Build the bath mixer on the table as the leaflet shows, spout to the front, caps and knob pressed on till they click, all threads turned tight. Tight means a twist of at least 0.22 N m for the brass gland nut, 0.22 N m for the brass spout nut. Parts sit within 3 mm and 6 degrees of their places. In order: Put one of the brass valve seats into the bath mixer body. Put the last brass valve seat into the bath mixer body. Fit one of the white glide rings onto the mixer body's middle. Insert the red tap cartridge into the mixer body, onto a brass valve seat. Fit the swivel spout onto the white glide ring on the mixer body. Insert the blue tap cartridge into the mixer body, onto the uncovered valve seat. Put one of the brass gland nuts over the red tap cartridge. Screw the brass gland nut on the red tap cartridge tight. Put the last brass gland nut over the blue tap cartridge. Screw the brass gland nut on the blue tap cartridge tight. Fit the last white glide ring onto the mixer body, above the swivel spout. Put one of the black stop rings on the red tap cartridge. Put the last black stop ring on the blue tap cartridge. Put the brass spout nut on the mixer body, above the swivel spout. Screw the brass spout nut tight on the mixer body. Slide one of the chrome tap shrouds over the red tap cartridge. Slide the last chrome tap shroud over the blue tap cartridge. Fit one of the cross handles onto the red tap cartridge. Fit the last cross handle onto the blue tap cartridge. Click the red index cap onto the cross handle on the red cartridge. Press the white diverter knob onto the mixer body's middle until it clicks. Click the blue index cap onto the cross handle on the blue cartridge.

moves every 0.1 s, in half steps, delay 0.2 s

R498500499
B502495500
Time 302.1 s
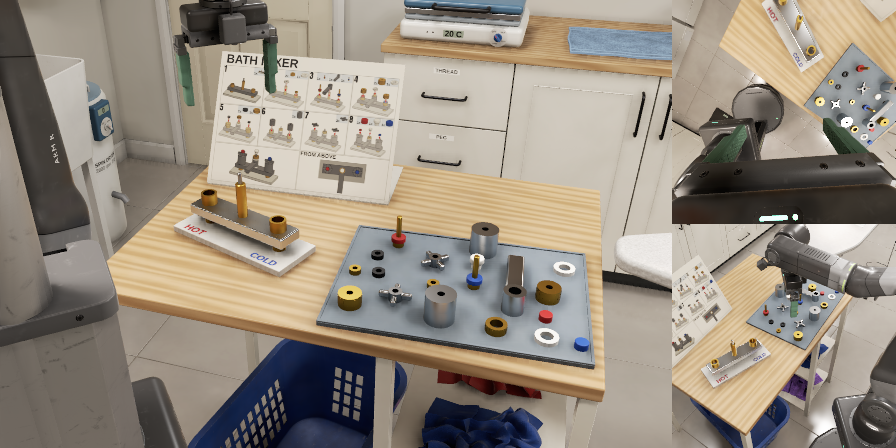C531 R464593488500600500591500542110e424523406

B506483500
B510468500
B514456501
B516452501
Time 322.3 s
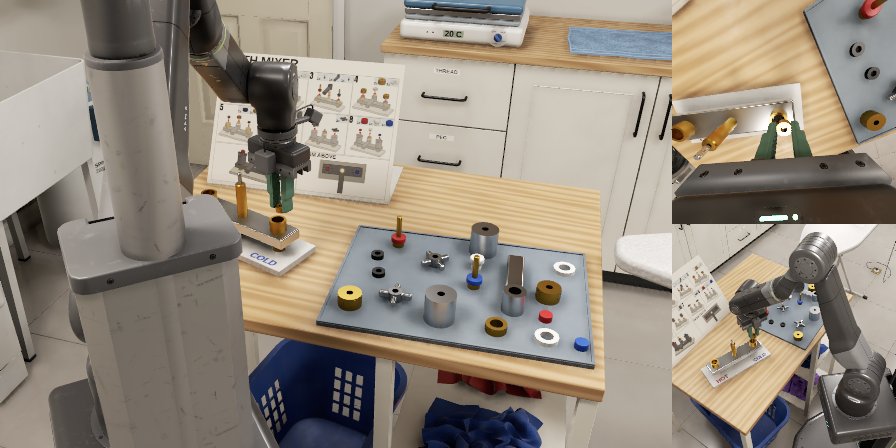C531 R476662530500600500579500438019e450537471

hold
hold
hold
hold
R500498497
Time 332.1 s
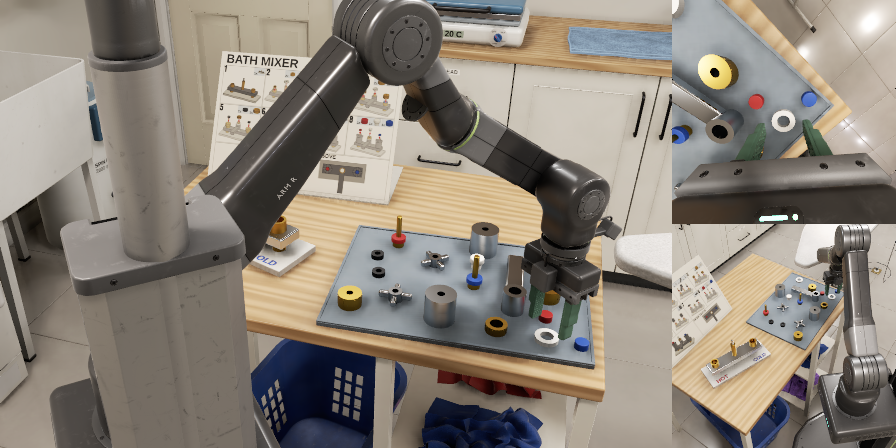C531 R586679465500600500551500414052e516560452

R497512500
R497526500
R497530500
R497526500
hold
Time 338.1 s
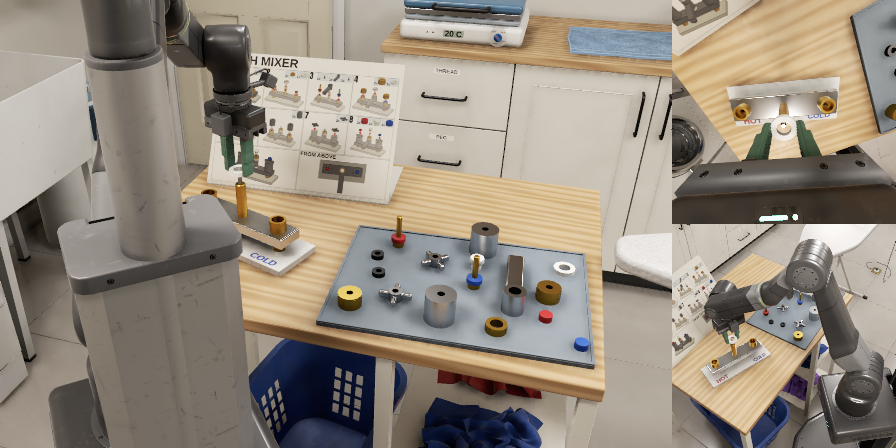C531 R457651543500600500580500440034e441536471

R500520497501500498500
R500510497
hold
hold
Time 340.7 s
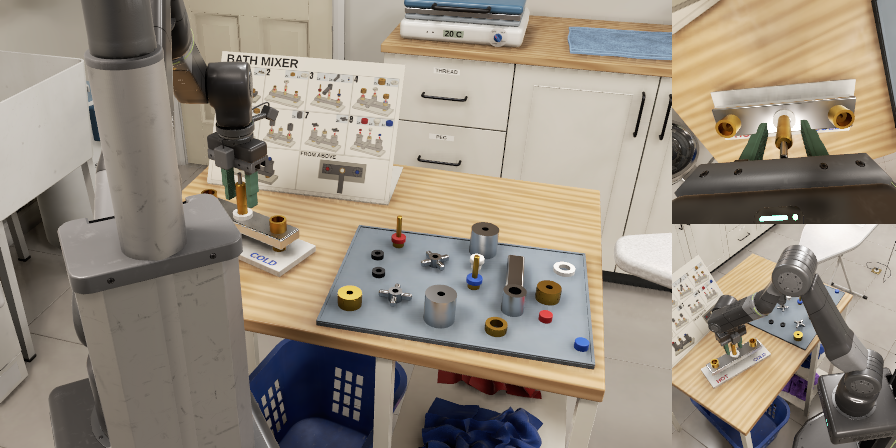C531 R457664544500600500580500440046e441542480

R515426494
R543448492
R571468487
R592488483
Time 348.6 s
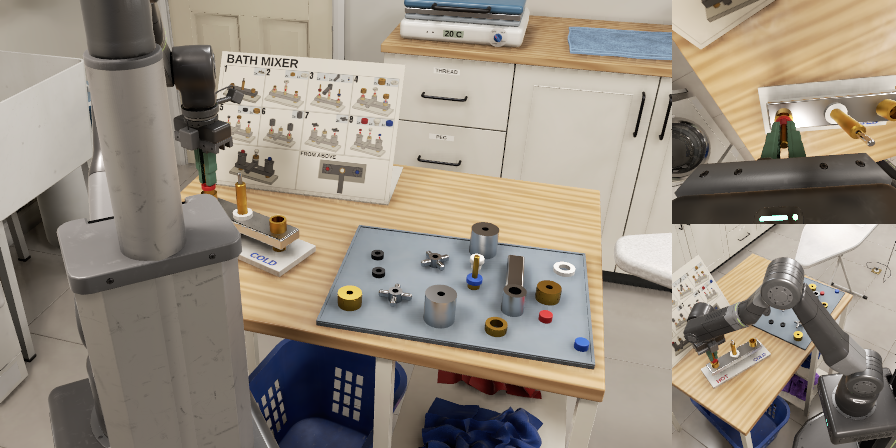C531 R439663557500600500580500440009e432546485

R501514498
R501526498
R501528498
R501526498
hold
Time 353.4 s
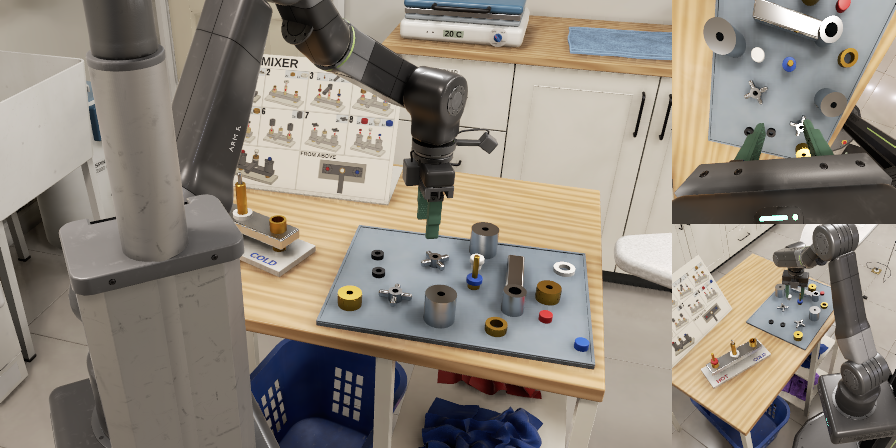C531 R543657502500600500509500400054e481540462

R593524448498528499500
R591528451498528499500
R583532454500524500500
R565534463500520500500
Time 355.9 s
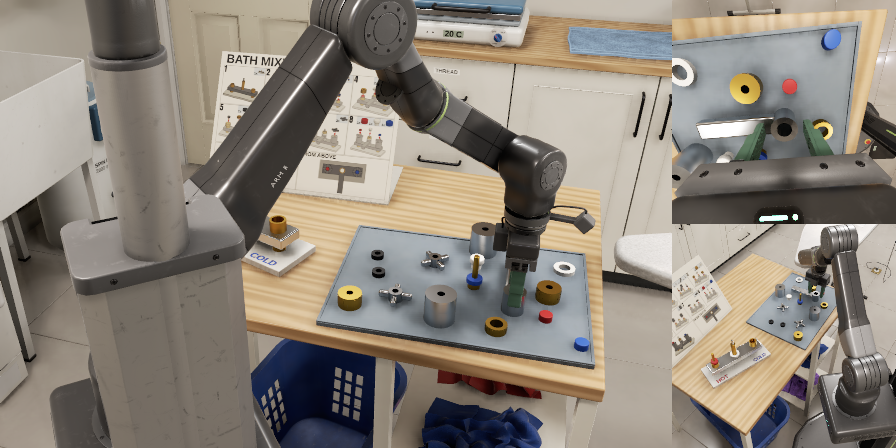C531 R576679485500600500475500403054e510559462

hold
R497498500500500500468
hold
hold
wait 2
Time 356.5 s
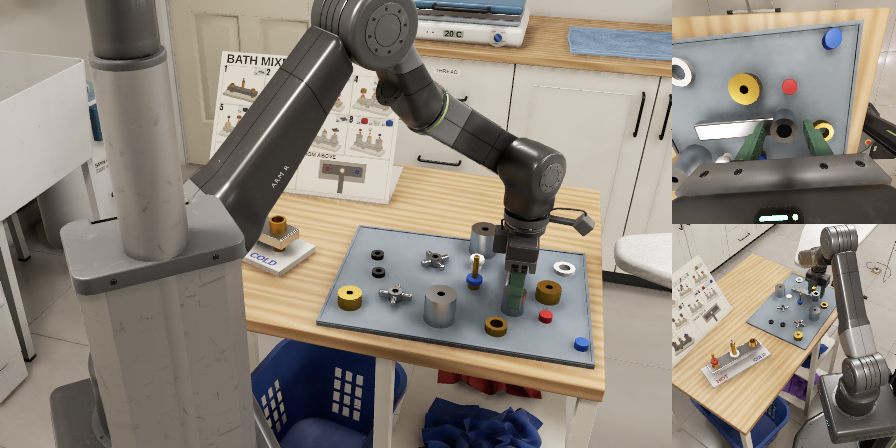C531 R576679485500600500475500403050e510559462

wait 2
R498482499500496500500
R497460500500490500500
R495440503501478498500
R489428504501468498500
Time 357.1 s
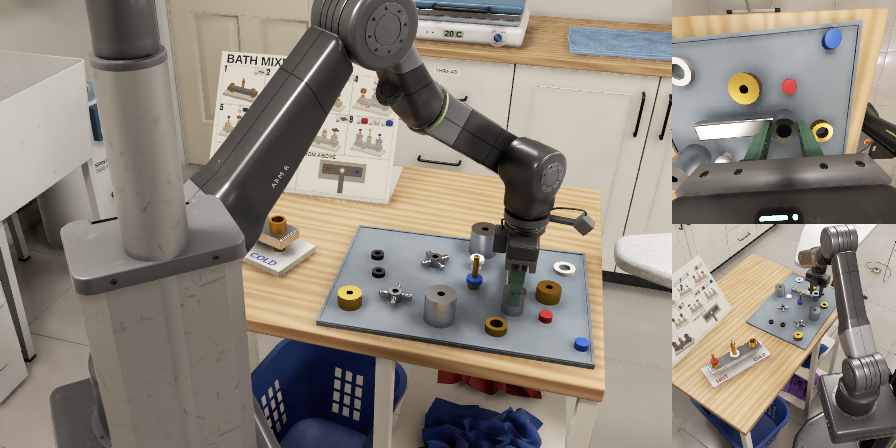C531 R576678485500600500476500403037e510559462

R482426509500464500500
R475428511500464500500
R467434517501464498500
R461438519503464500500
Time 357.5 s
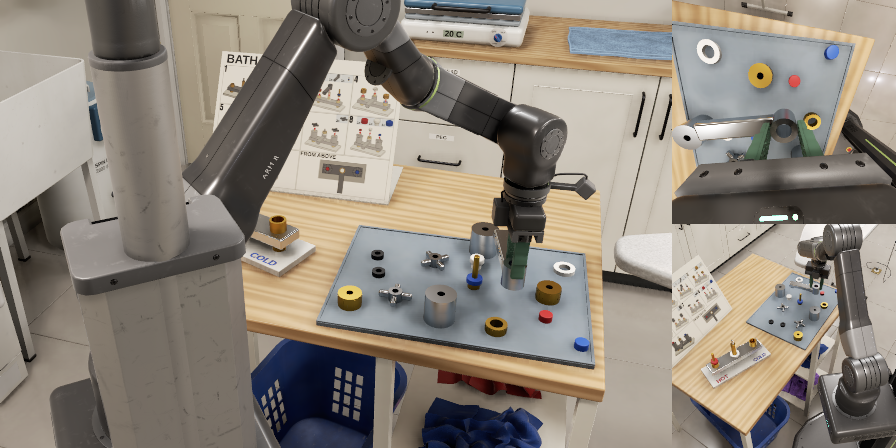C531 R574664486500600499498499400037e503552459

R454444521502464501500
R450450523500464500500
R447456526500464500500
R443458528502464501500
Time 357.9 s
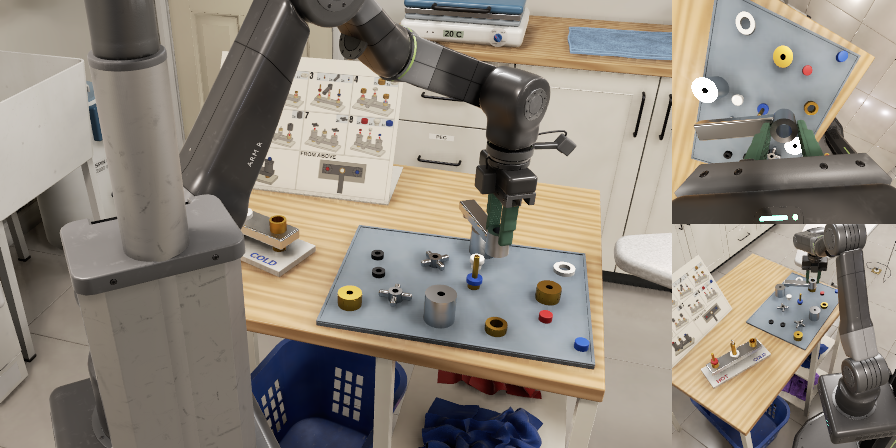C531 R566651490500600500525500403037e494544457

R440464528502464501500
R439468530502464501500
R437472531500464500500
R436474530500462500500
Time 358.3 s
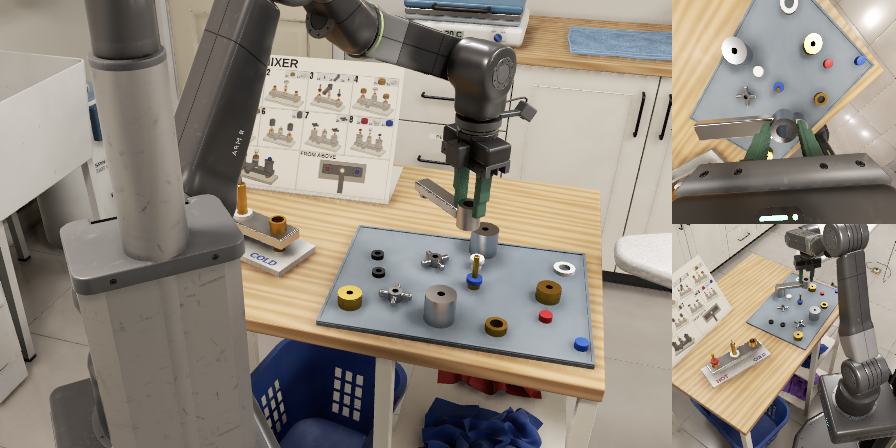C531 R554643495500600500551500414037e484538455

R434478529502462501500
R436480530502464501500
R435482531502464501500
R435484531502464501500
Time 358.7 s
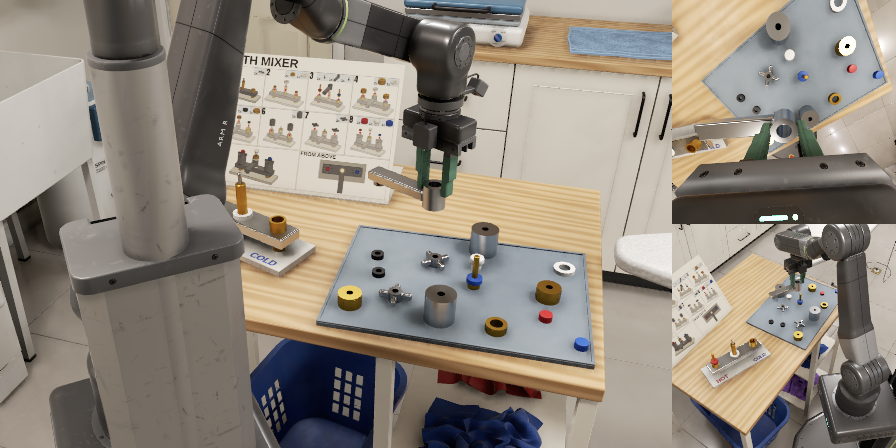C531 R540638502500600499573499432037e475534454

R435484531502464501500
R433486530502464501500
R433488530502464501500
R433490530500464500500
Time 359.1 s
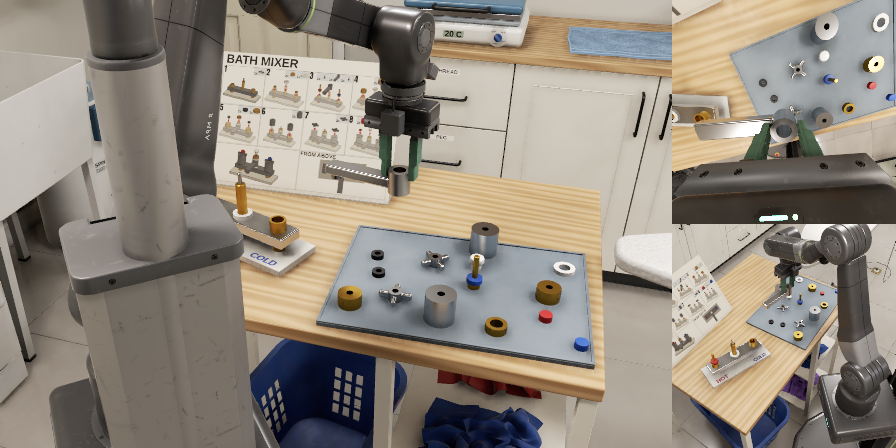C531 R527635509501600500589499455037e467532454

R435490531500464500500
R433492533500464503500
R433494530500462503500
R433494530502462501500
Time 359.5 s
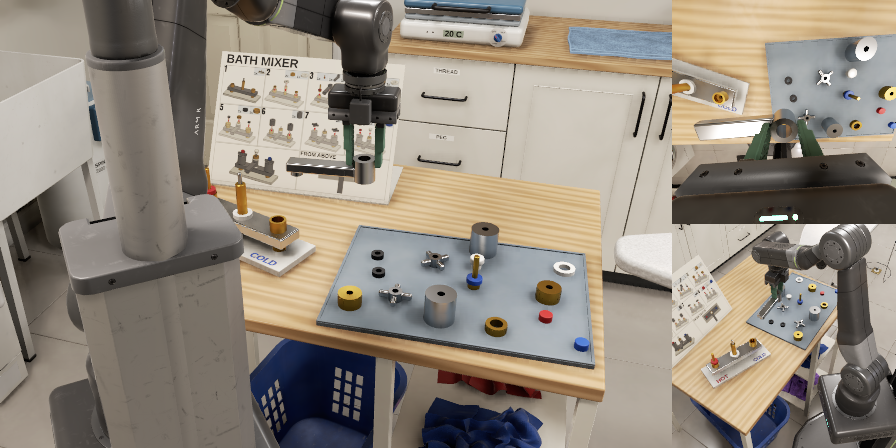C531 R512633516501600500598499481037e460530453

R433494530502464501500
R433496530500464503500
R433498530499464502500
R433500530500464500500
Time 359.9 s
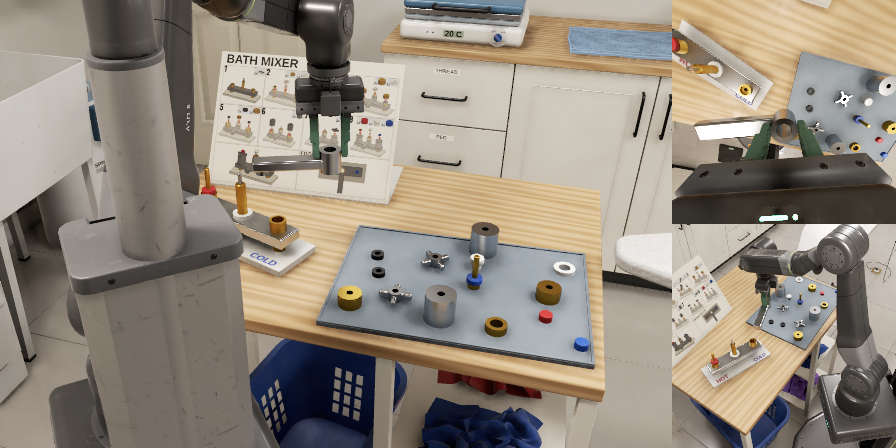C531 R498632523501600500600499509037e455529454

R433500530502464501500
R433500530500462503500
R433502530500462503500
R433504530500464500500
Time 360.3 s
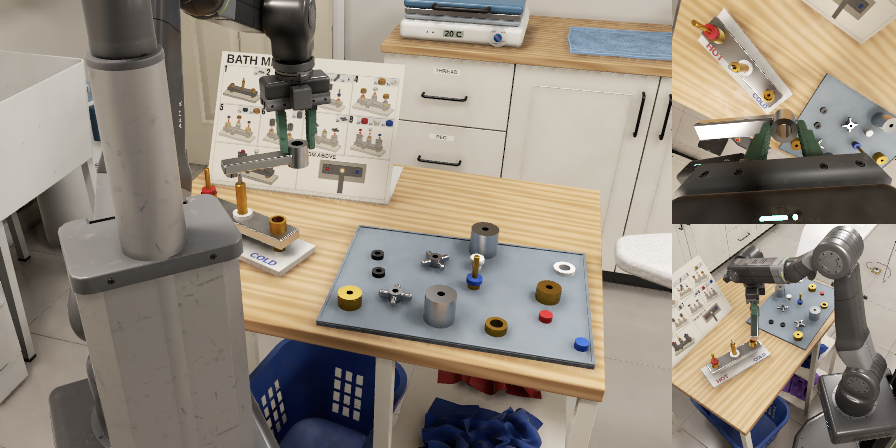C531 R483632531501600500593499536037e450530456

R433506530500464500500
R433508530500464503500
R437514528500464503500
R443520525500466500500
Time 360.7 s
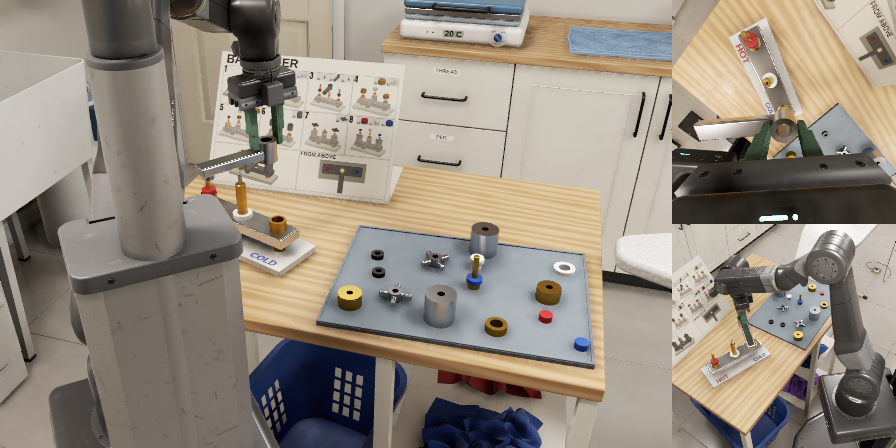C531 R469634538501600500579499561037e445531460

R459524518500474500500
R479528506499484502500
R494518501500492503500
R500506497
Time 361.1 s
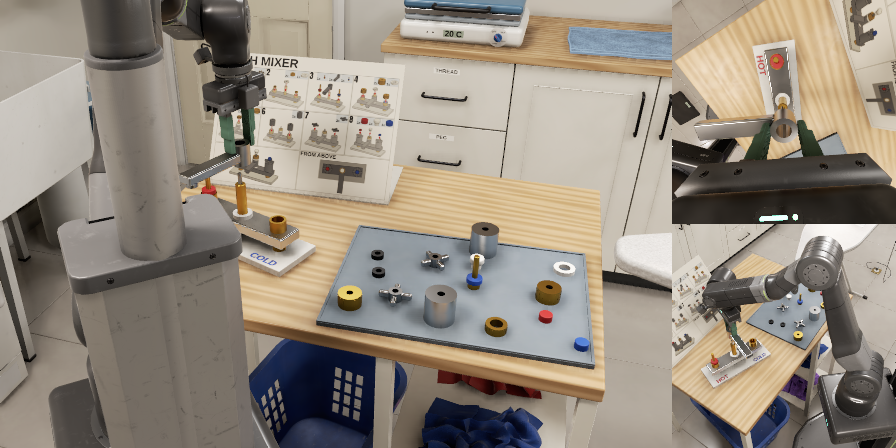C531 R457639544501600500562499579037e441533465

hold
R498496496
hold
hold
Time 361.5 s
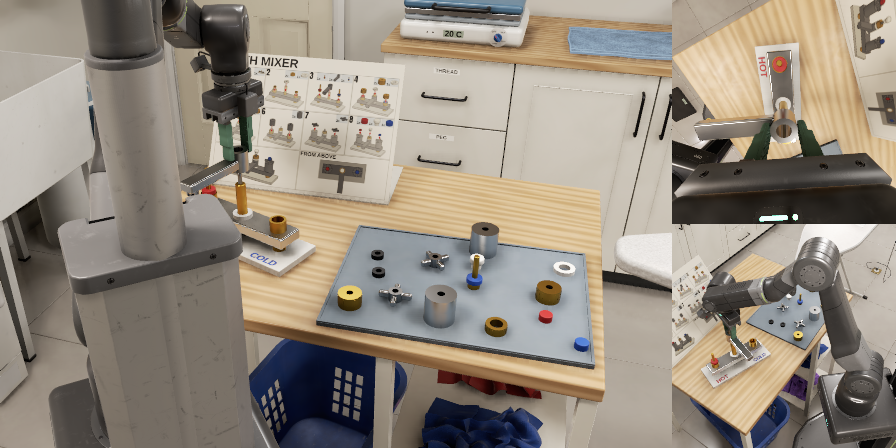C531 R457642544500600501559499581037e441534466

R501496496
R501496493
hold
hold
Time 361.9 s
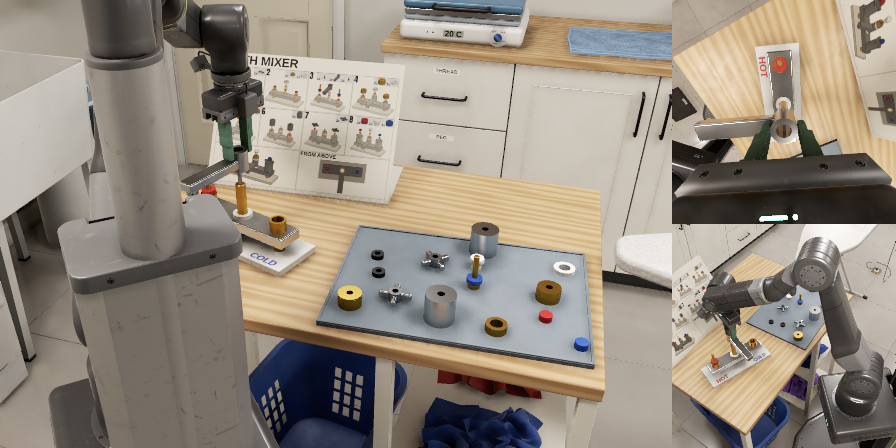C531 R457642544500600501559500581037e441534466

hold
R500510500497500500500
R500524500
R501528498
R500522497
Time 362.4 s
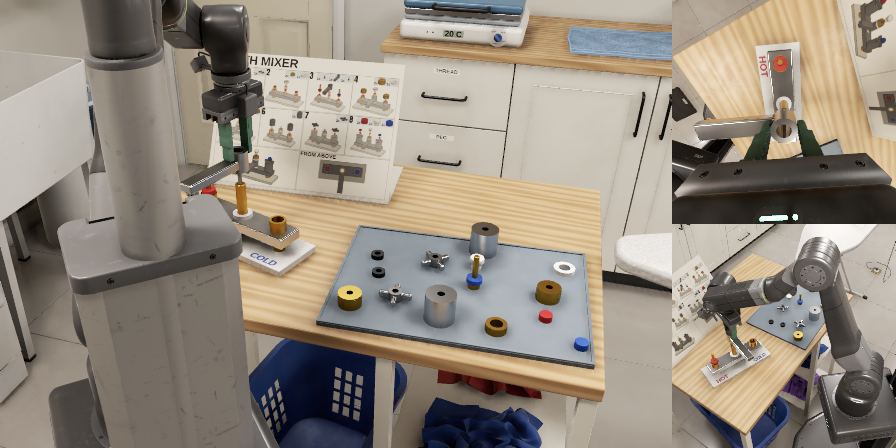C531 R457642544500600500559500581037e441534467

R498520496
R498520496
R500520497
R500518497
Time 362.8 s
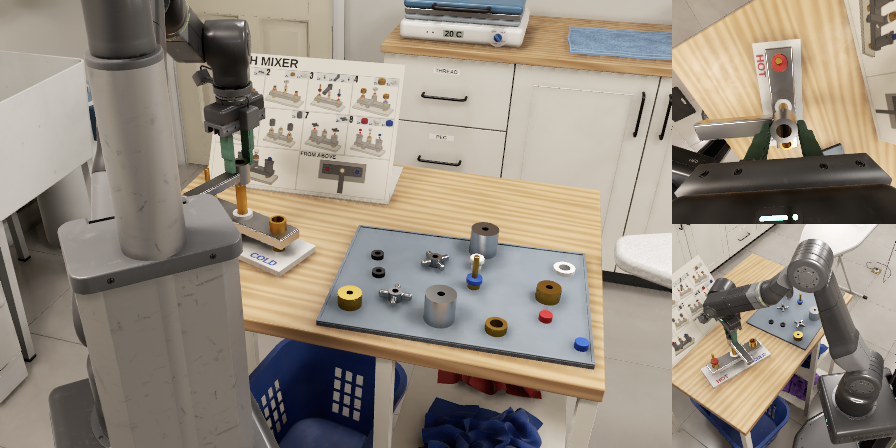C531 R457649544500600500559500581037e441536470

R500516497
hold
hold
hold
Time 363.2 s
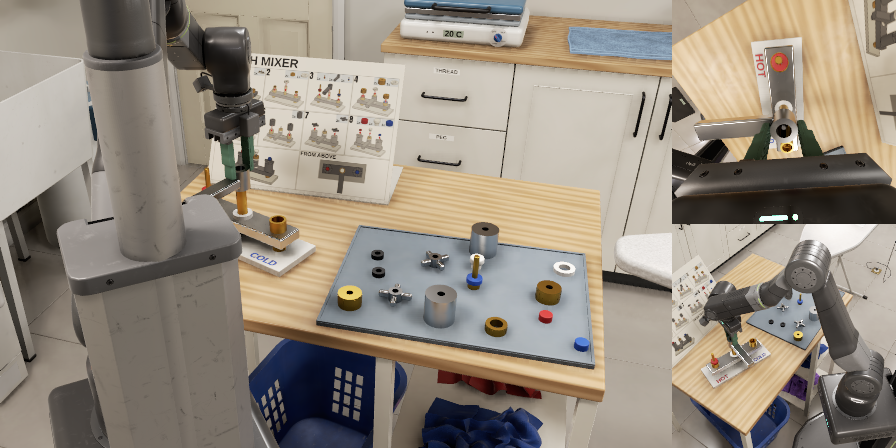C531 R457651544500600500559500581037e441537472

R500522497
R500538497
R500552497
R500556497
R500550497
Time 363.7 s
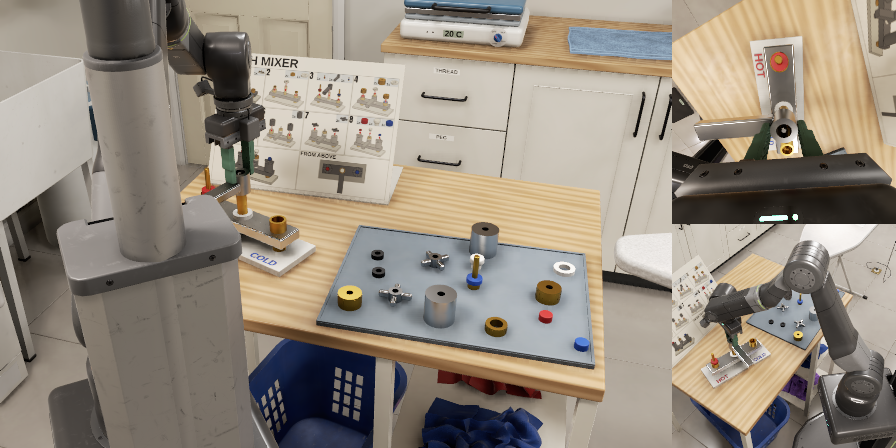C531 R457654544500600500559500581037e441538473

R500540497
R500530497
R500526497
R500526497
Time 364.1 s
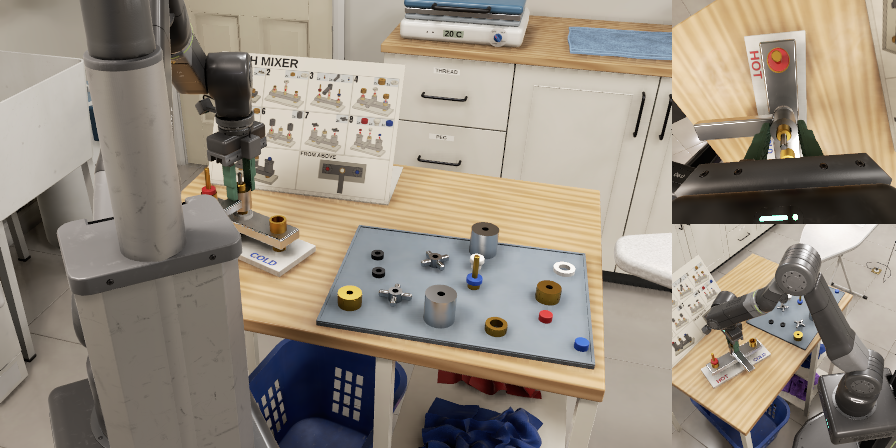C531 R457663544500600500559500581037e441541478

R500524497
hold
hold
R500510497
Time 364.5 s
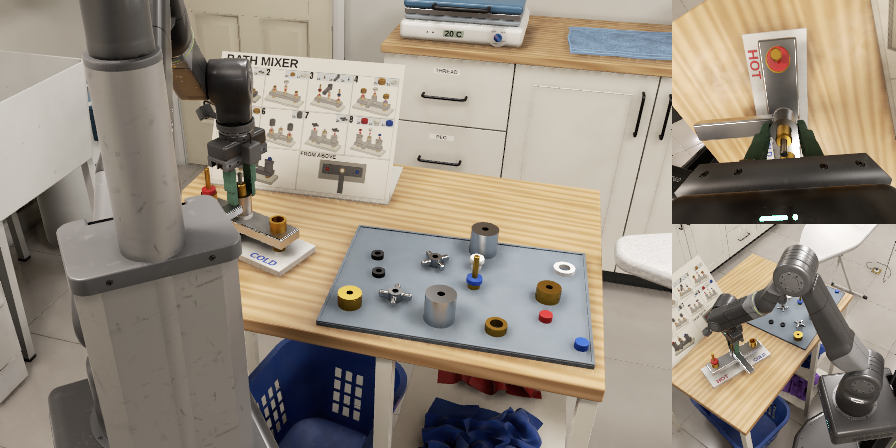C531 R457665544500600500559500581038e441542480

R500500497
R500498497
hold
hold
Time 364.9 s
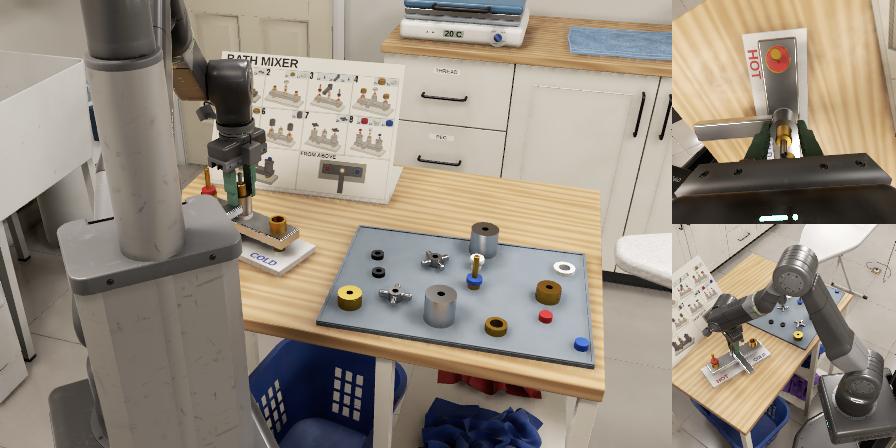C531 R457665544500600500559500581037e441542479

R500498497500500500510
R500498497500500500509
hold
hold
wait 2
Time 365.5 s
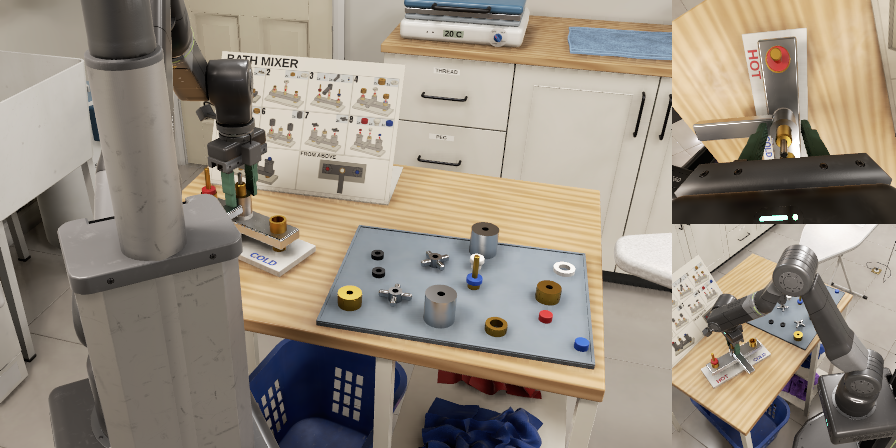C531 R457665544500600500559500581046e441542479

R498486499
R498462499
R500432497500502500500
R501410496500506500500
R512402492500514500500
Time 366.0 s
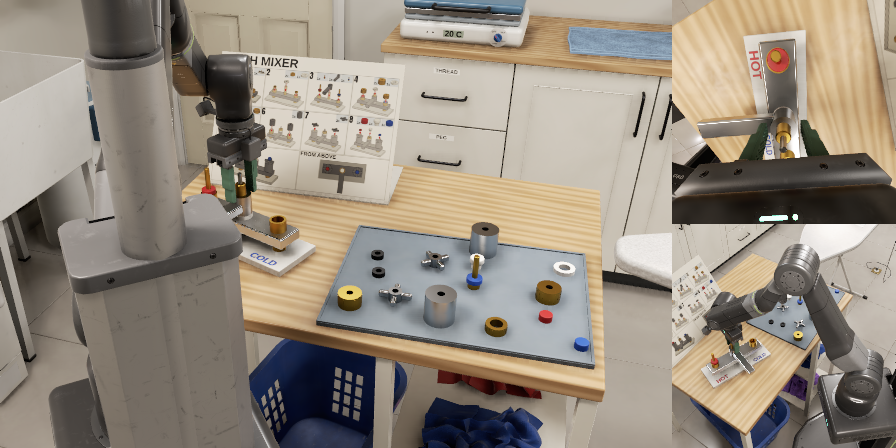C531 R457661544500600500559500581046e441540477

R531406484500526500500
R555426475500534500500
R575448466500536500500
R590470461500536500500
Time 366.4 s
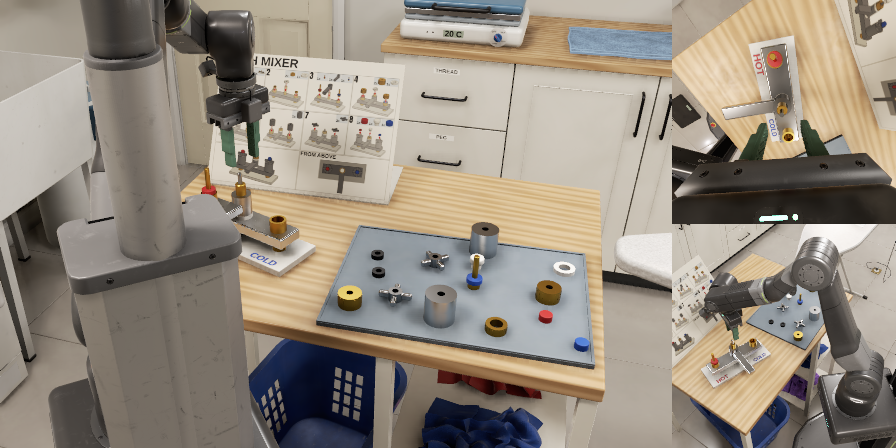C531 R460642542500600500568500574046e442534466

R594486459500536500500
R594496459498536499500
R594504459498536499500
R596510460501536498500
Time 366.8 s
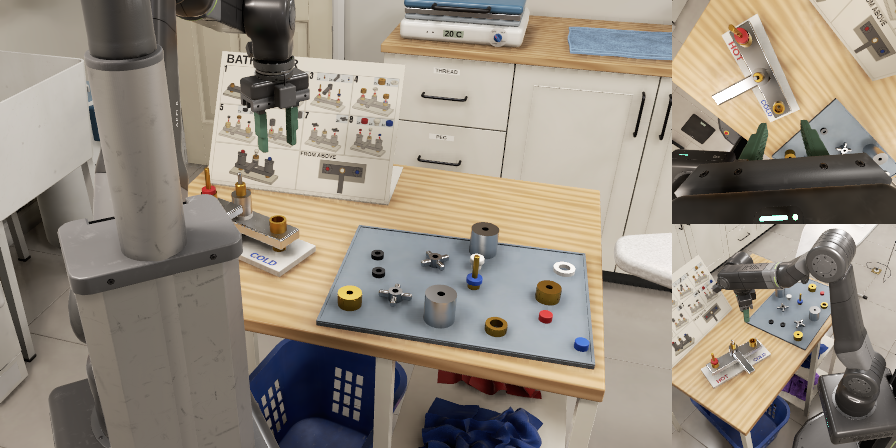C531 R479634535499600500585500552046e449531459

R596514460501536498500
R594516459498536499500
R593520460498536499500
R592522462500536500500
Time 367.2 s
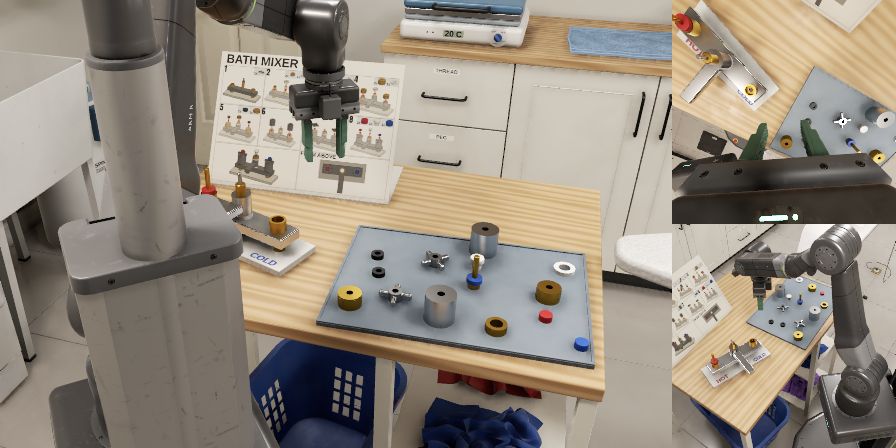C531 R500636526500600500596500527046e457531458

R590526461501536498500
R590528461500536497500
R590530461498536499500
R590532464500536500500
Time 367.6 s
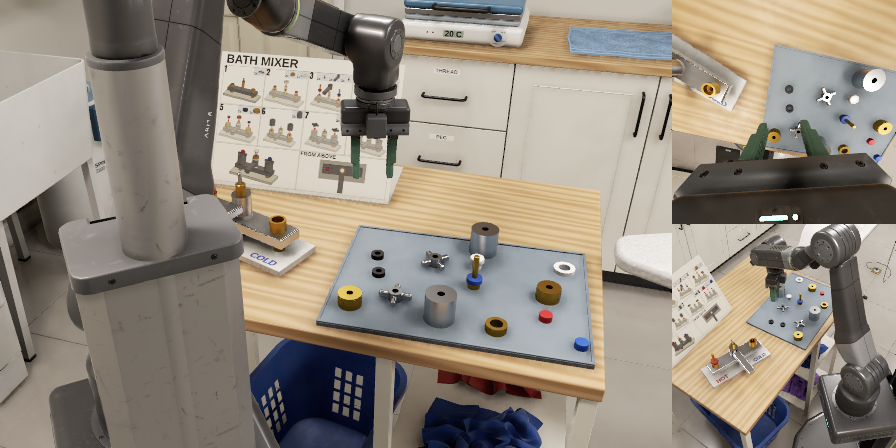C531 R520641518499600500600501500046e467534460

R589534462501536498500
R589538462500536497500
R588542464498536499500
R582548467500534500500
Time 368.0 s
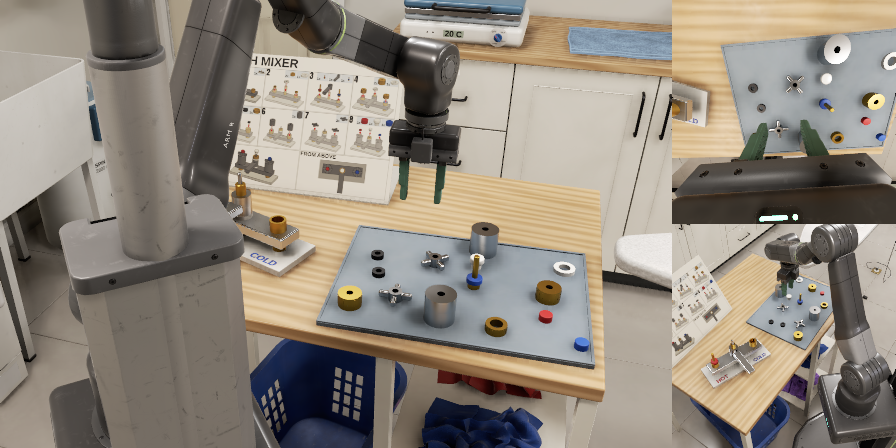C531 R540648510499600500596501473046e479539462

R573554469500534500500
R553554477500528497500
R529548488500518497500
R509532495501510498500
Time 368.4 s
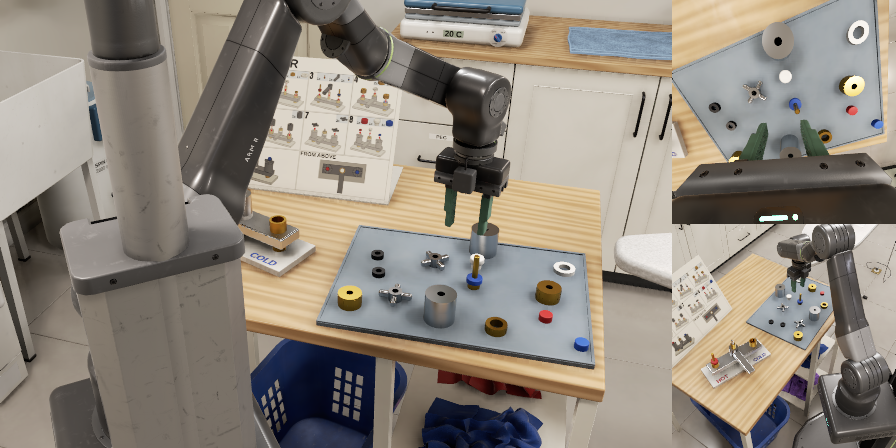C531 R559659503499600500585501448046e493548465

hold
R497502500500500500500
hold
hold
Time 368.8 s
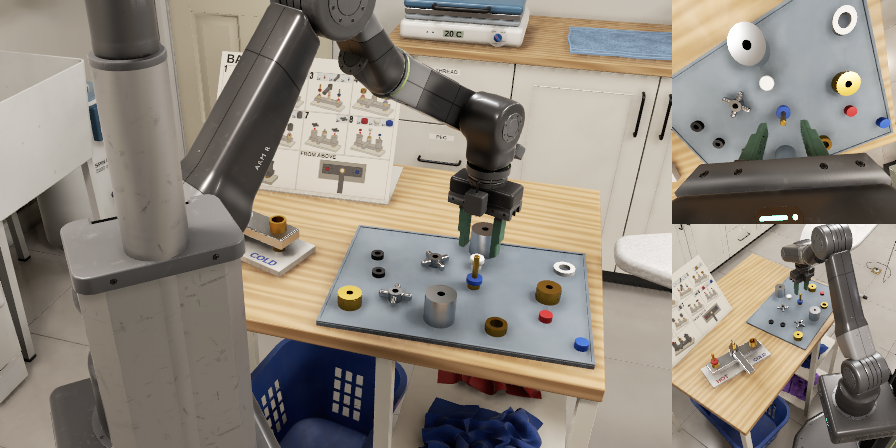C531 R563666501500600500580500440046e498552466

hold
hold
R497498500
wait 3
R497514497500500500478
R495532496
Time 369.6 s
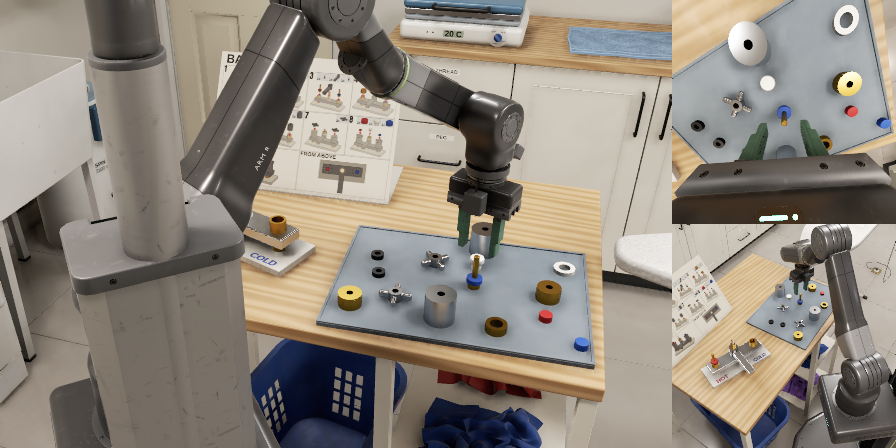C531 R563667501500600500580500441046e497552466

R497548497
R498552499
R498546499
R498530499
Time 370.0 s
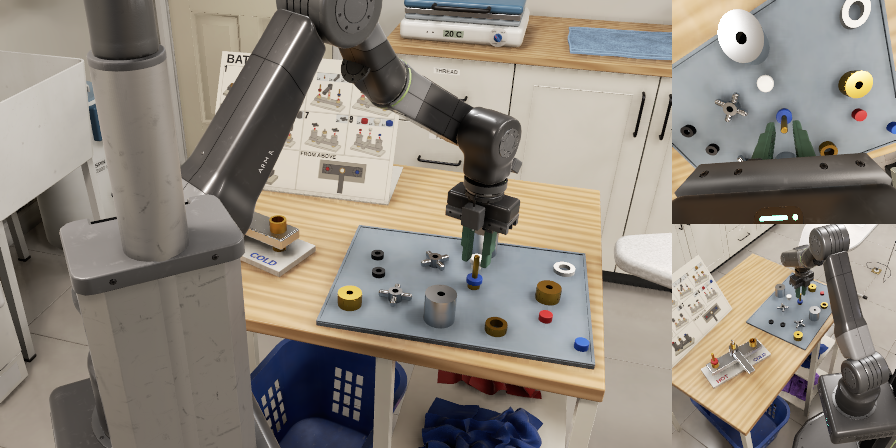C531 R562674501500600500580500441024e500554468

R498514499
hold
hold
R497500500500500500476
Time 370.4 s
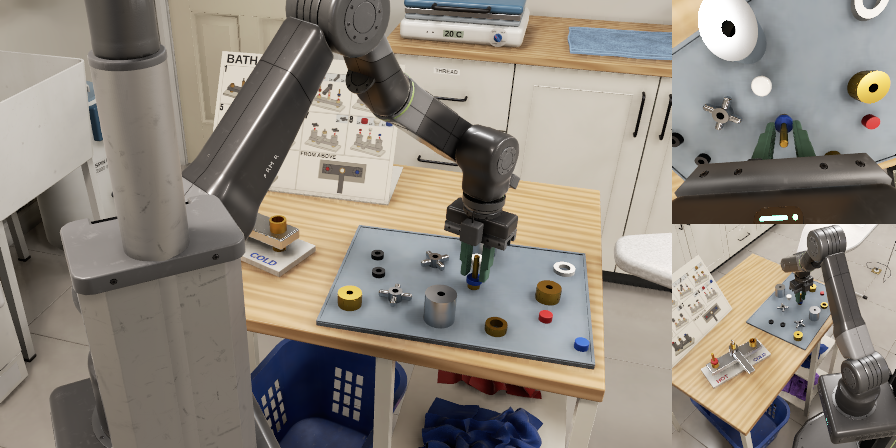C531 R563680501500600500580500441024e502558470

hold
R498498499
hold
R497494500
R493476502
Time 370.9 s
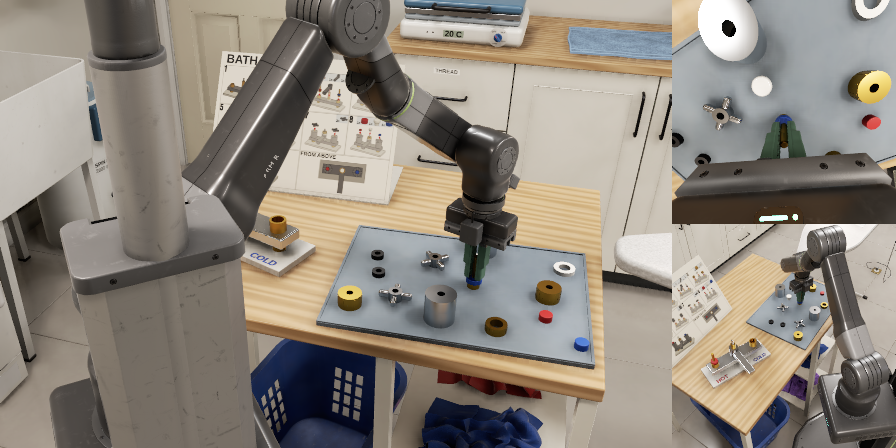C531 R562680501500600500580500441009e502558471

R483456504
R456446512
R425446521
R406452528
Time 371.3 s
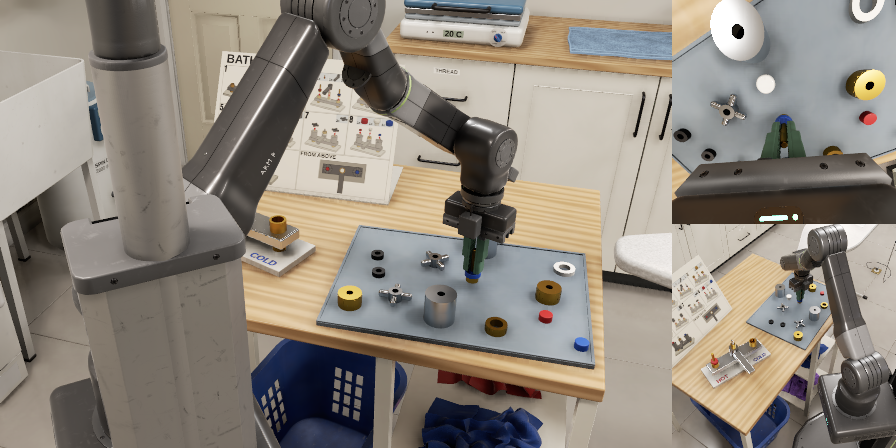C531 R561676502500600500580500441009e500555469

R401460532
R399468530
R398470532
R396472533
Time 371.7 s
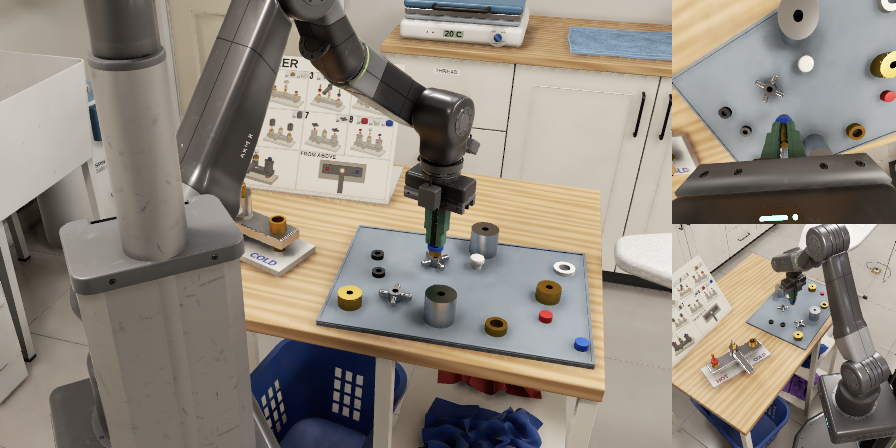C531 R543666507500600500580500441009e485545468

R396474533
R398478532
R398478532
R396480533
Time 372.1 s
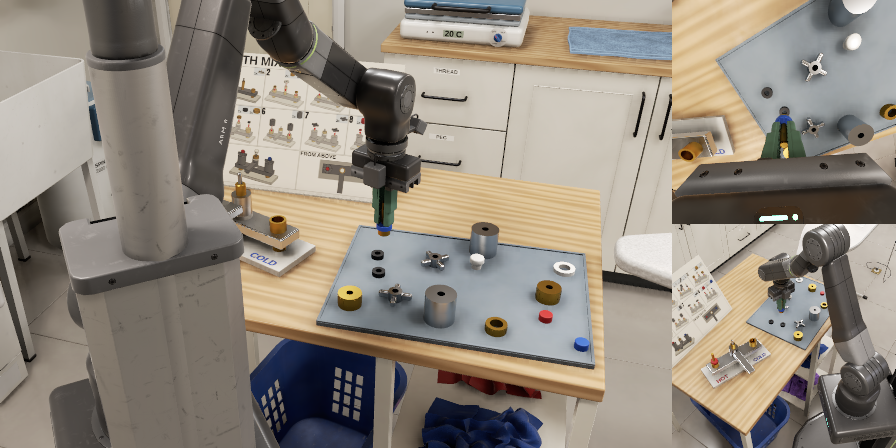C531 R520660515500600500580500441009e471539467

R395482535
R395486535
R396492533
R403500531
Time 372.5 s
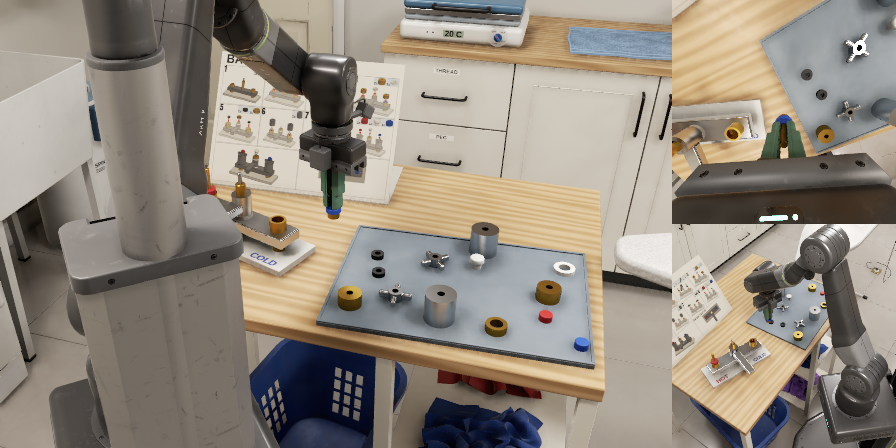C531 R498656522500600500580500441009e459535465

R417510527
R449524517
R479530506
R496520499
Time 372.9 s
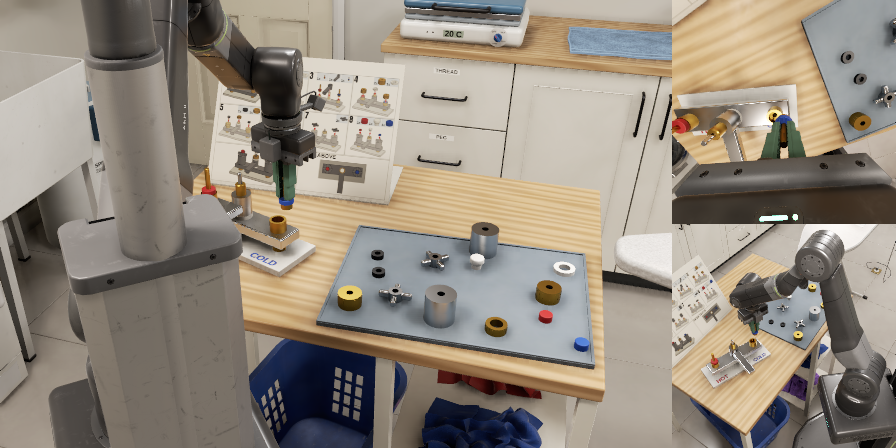C531 R477656529500600500580500441009e450535467

hold
hold
hold
hold
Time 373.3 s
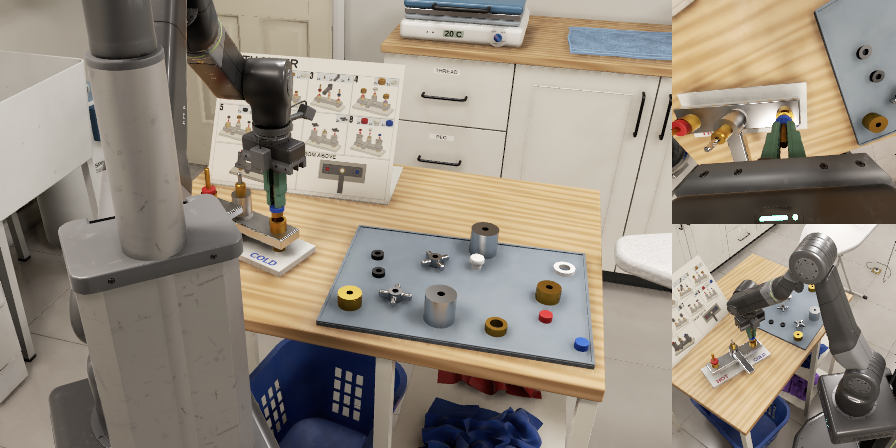C531 R474661531500600500580500441009e449536470

hold
R501498496
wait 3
R497502497
R497506497
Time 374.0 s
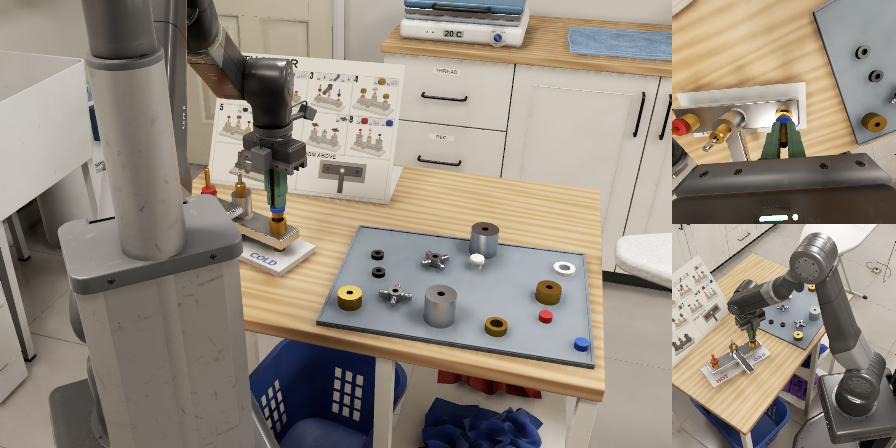C531 R475660530500600500580500441009e449536470

R500512497
R500514497
R498510499
hold
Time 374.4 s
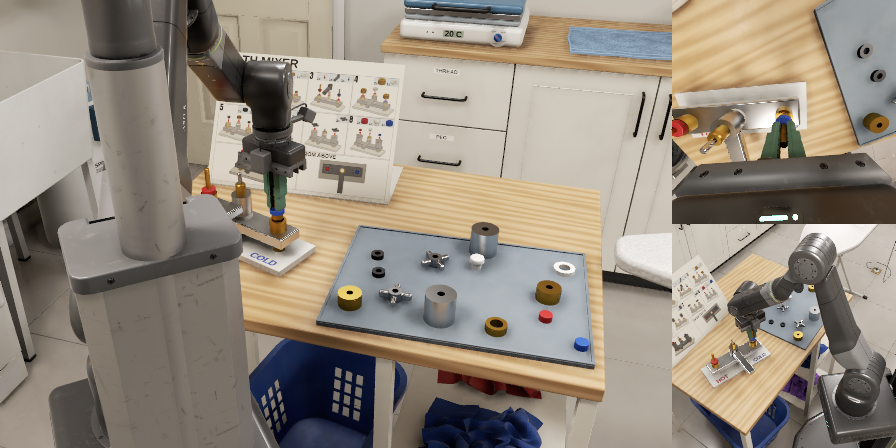C531 R475662530500600500580500441009e449537471

hold
R498514499
R498526499
R500530497
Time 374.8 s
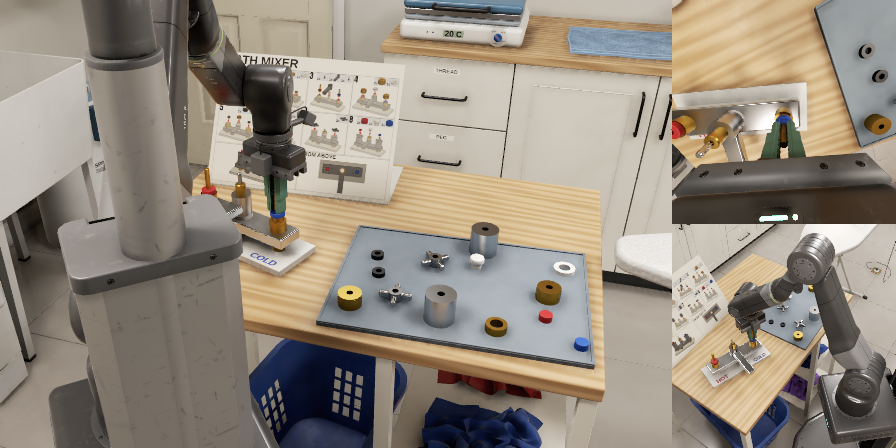C531 R475663530500600500580500441009e450537472

R500528497
hold
hold
R500512497
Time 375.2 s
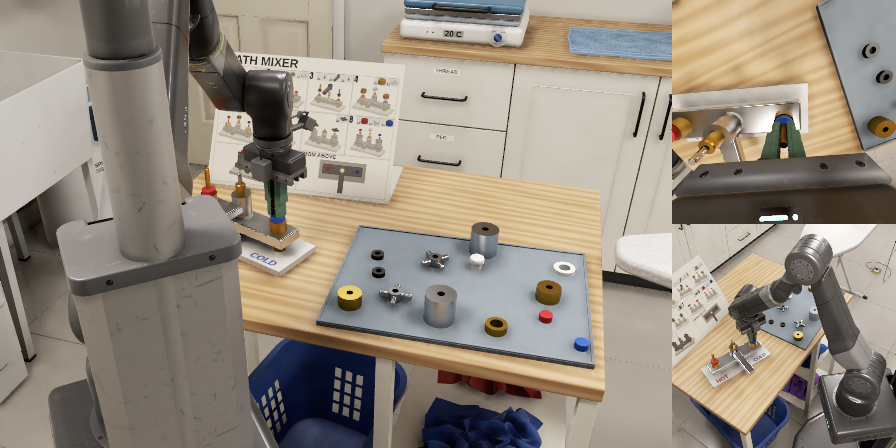C531 R475666530500600501581500441009e450538474

R500502497
R500500497
hold
hold
R500500497500500500540
